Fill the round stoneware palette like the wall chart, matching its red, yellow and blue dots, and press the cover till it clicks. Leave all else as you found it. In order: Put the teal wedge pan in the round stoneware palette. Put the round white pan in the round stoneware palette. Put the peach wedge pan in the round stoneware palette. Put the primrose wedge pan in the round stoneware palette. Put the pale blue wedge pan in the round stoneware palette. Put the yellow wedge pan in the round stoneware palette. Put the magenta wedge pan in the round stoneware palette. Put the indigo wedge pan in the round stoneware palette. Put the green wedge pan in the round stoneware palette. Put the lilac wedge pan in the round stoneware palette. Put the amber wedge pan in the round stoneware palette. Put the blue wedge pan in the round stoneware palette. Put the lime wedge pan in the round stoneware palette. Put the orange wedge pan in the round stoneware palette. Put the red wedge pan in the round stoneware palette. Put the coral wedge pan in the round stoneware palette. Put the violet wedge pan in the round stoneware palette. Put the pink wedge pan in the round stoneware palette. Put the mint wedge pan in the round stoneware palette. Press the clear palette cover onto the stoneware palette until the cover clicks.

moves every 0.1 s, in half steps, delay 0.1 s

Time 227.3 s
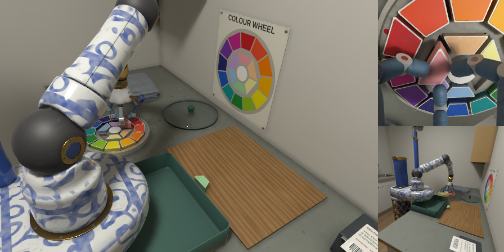C534 R441641458499600497421498438028t500476632i519510633m481510632e472530402

Rt500506496i495495496
hold
hold
R499506498
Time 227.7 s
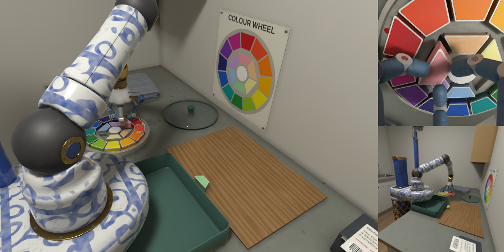C534 R441641459499600498421498438028t500476632i519510633m481509632e472530402

R499514498500498500500
R499518498
R500516500
R500512500
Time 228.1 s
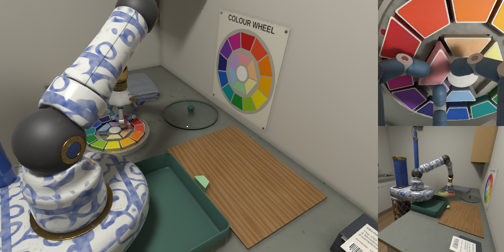C534 R441644458499600498422498437028t500477632i520509633m480509633e472531403

R500508500
R500508500
R500506500
hold
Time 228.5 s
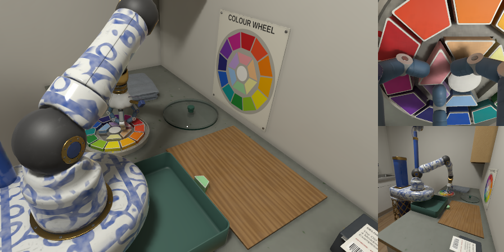C534 R441646458499600498422498438028t500477632i520509633m480509633e471532404

R500500500
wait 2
R500502500
R500506500
hold
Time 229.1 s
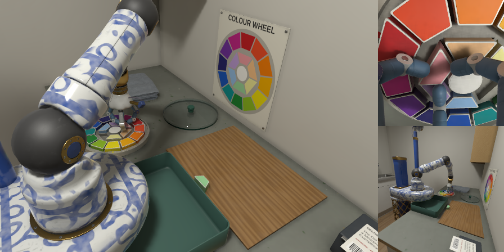C534 R441647458499600498422498438028t500477632i520509633m480509633e471533404

Rt500504498i495497496m504497497
Rt500501499i498499499m502499499
R500494500t500499500i501500500m499500500
R500484500t500498500i501501500m499501500
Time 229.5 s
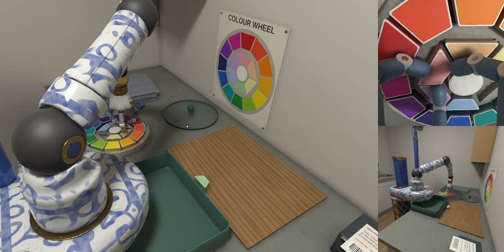C534 R441647458499600498422498438029t500477632i520509633m480509633e471533404

R501474498498502501500t500499500i501500500
R512470490498510501500t500496500i504503500m496503500
R527468477499522502500t500492502i508506501m492506501
R552456457497544503500t500489507i512509507m488509507
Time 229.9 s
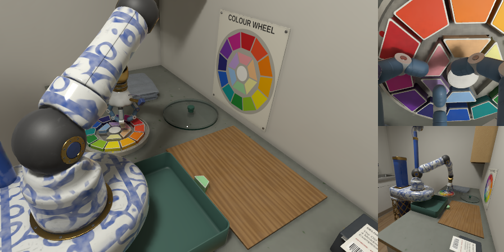C534 R441644458499600498421498439031t500475632i521510633m479510633e472530402

R576448435494566502500t500485514i512508512m488508512
R593458422492580502500t500484512i514509511m486509511
R600474415490586503500t500487507i512508507m488508507
R602484415490590503500i508505503m492505503
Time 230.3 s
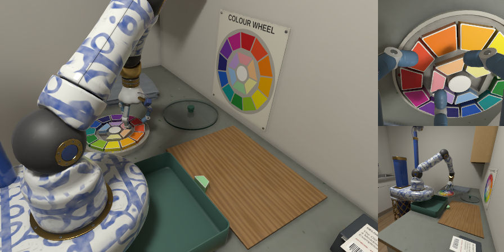C534 R453634448496600497404496471061t500461642i534519642m466519641e478518390

R602488417488590502500
R604488414486590502500m498501501
R604490414485588500500t500498500
R602492415485588498500
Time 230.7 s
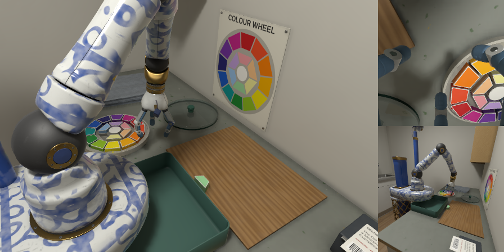C534 R477631427490599494410494543083t500451646i543525646m457525646e484509376

R602496415485588498500
R602504415483586499500
R598510418482584497500
R585522428484572496500
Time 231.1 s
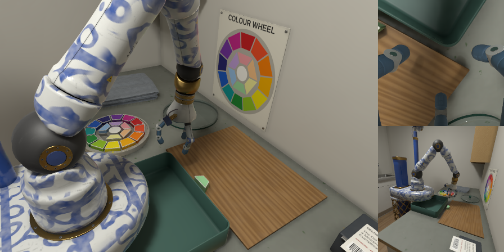C534 R498630409486599491454501589084t500450646i543525646m456525647e488506365

R565532445487556498500
R540532467491534498500
R520528483495516497500
R506516494
